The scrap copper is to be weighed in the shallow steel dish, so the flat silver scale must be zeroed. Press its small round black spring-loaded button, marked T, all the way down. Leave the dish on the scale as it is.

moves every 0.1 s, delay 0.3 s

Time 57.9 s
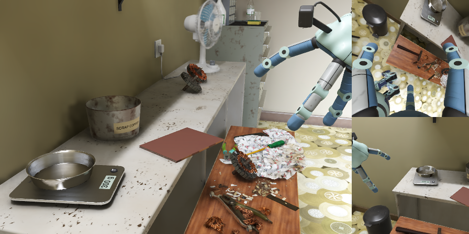C518 R548539386450584521529494596142t500418647i571541647m429541647e662465390

hold
Rt500508503i497498502m503498502
Rt500537510i482492507m517490507
Rt500569507i462482510m536479510
Rt500592489i451476507m547472507
Rt500580476i455477502m542475503
Rt500548478i472485499
Rt500519488i494497500m506496500
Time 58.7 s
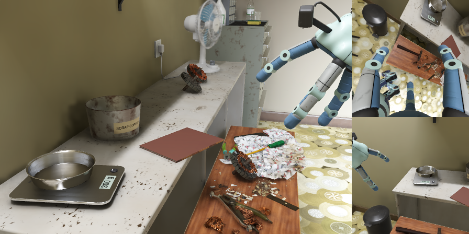C518 R548539386450584521529494596105t500451656i556534653m443533653e662465390

Rt500505496i498499499m503498498
Rt500495503i495496492m509495491
Rt500480511i495494473m507497474
Rt500473513i499495459m501501458
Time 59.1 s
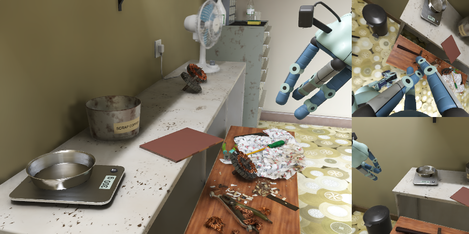C518 R548539386450584521529494596031t500528634i516513656m481510656e662465390

Rt500476510i506500462m496503464
Rt500482508i505504474m496505477
Rt500490504i503503489m497503488
Ri503502497
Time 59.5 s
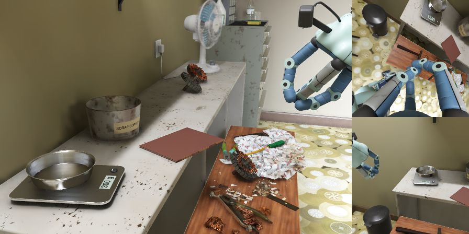C518 R548539386450584521529494596014t500520638i512506635m489504635e662465390

Ri501501498
R496501504t500499500
R490504510499501500500i500500499
R482508517497503500500
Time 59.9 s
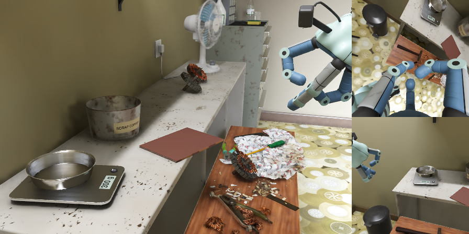C518 R548539386450584521529494596009t500501647i516509610m485509609e662465390

R473511526497504500500
R466514532496505500500
R464516533496505500500
R463517534496505500500
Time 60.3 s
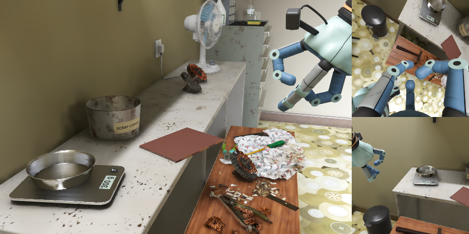C518 R542542392450585520531496595009t500500647i516509608m484509609e654464388

R463517533496505500500
R463519533496506500500
R463520533496506501500
R463520532496505501500
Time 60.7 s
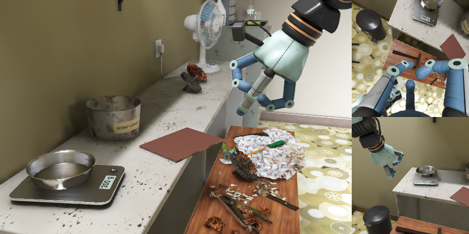C518 R528548404453586518537502593009t500500647i516509608m484509609e640464387

R462521531496505500500
R462523529496505500500
R463524528496505500500
R463524528496506500500
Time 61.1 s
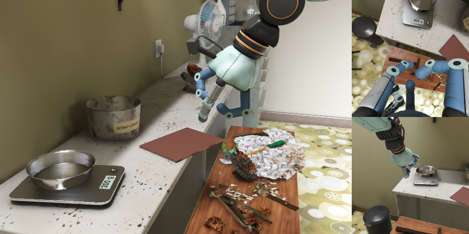C518 R510558420455588515546509588009t500500647i516509608m484509609e614471394

R462526528496506501500
R462527526496505501500
R463528525496505501500
R464529523496505500500
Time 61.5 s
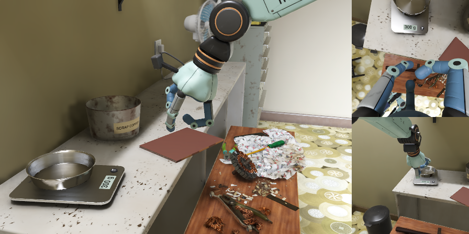C518 R496567431457589513552513584009t500500647i516509608m484509609e601479399

R464531522496505500500
R466531519496505501500
R469529517496505501500
R476523513497504501500
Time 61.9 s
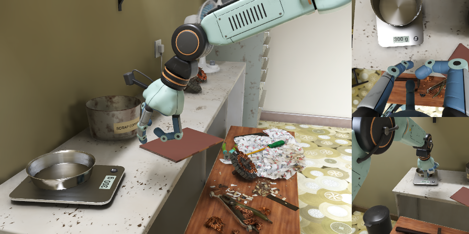C518 R480579442458590510559518579009t500500647i516509608m484509609e584496407

R484516507
R491509503499501500500
hold
hold
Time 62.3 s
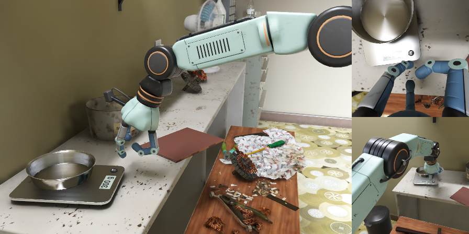C518 R466591449459591508564523573009t500500647i516509608m484509609e571518411

hold
hold
hold
R497503501
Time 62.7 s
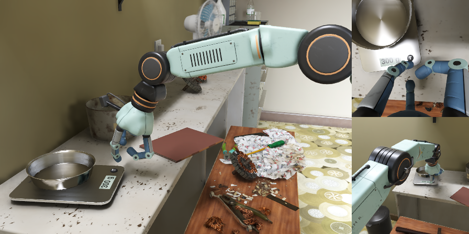C518 R464594450459591507565524572009t500500647i516509608m484509609e569523411

R494506501
R492510502
R493511502
R496511501
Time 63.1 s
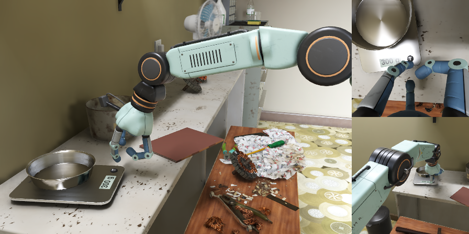C518 R463595450459591507565524572009t500500647i516509608m484509609e568526411

R498509500
R499506500
R499506500
R500507500
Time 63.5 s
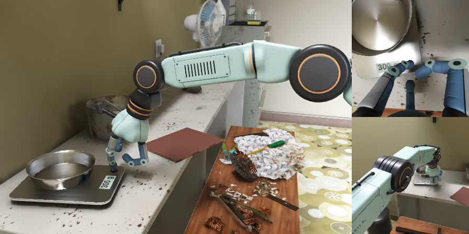C518 R461599451459591507565524572009t500500647i516509608m484509609e566532412

R500508501
R500507501500500500500
hold
Rt500499501
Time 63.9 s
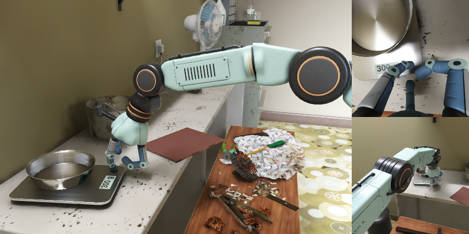C518 R461600451458591507565524572010t500501646i516509608m484509609e566533412

hold
R500506501
R500499501
R501490500
R505476499t500499501
R510462498
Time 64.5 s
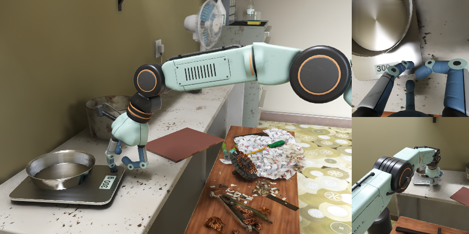C518 R461600451458590507565524572009t500500646i516509608m484509609e566532412

R513457497
R512459498t500501499
R510467498
R507477499
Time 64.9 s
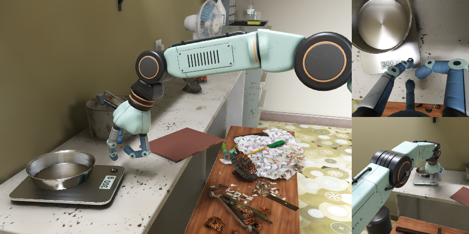C518 R464588450458590508565524572010t500499647i516509608m484509609e570520411

R503489499
hold
R500501500
hold
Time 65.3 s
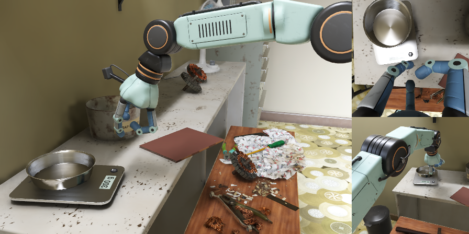C518 R467575450458591508565524572009t500500646i516509608m484509609e573513410

hold
Rt500499501i500500501
Rt500488505i503502512m497502511
Rt500463509i517510531m483510531
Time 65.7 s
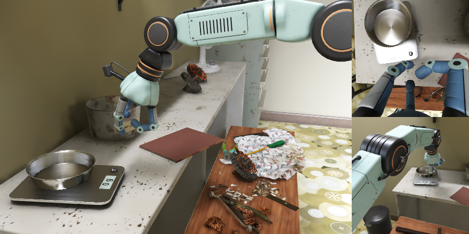C518 R467575449458591507565524572009t500500646i516509608m484509609e573513410

Rt500441506i540523538m460523538
Rt500435497i549528526m451528526
Ri536521510m464521510
hold
Rt500488496i508505499m491505499
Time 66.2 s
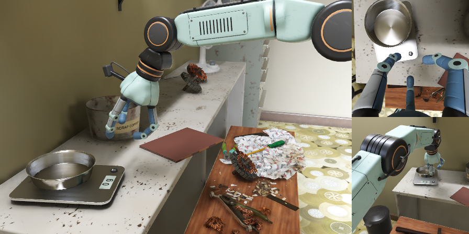C518 R467575449458591507565524572075t500456656i541523644m460523644e573513410

Ri505503499m495503499
Rt500495498
hold
hold
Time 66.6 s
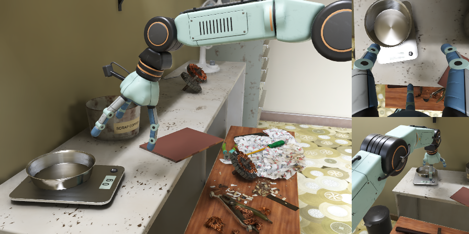C518 R467575449458591507565524572142t500421648i569540647m431540647e573513410

hold
hold
Rt500501500
hold
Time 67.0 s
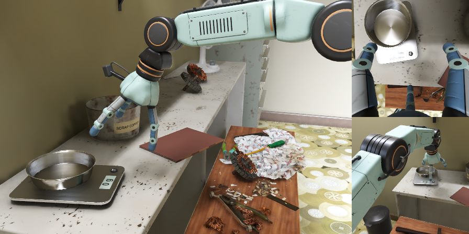C518 R467575449458591507565524572142t500417647i571541647m429541647e573513410

hold
hold
hold
hold
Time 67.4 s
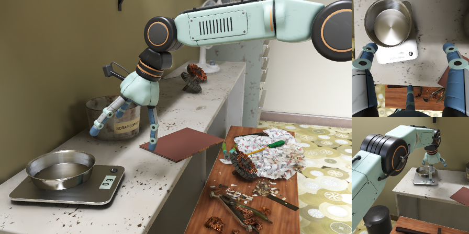C518 R467575449458591507565524572142t500418647i571541647m429541647e573513410

hold
hold
hold
hold
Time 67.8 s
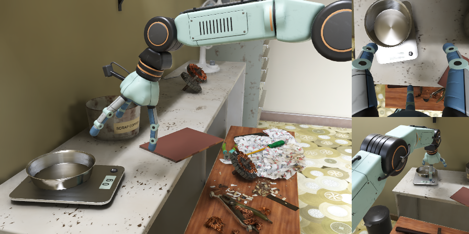C518 R467575449458591507565524572142t500418647i571541647m429541647e573513410

done
